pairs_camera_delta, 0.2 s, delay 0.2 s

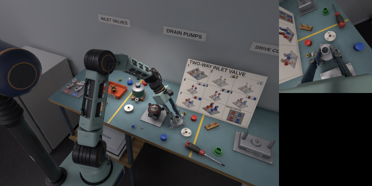R 208 134 1051, 53 81 26, -57 57 -59, 36. Base. Camera 868, -2 -74 -68

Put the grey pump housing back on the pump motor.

position x=+0 y=+0 z=+0 grip=-6 | base forward=+0 left=+0 turn_left=+0.0
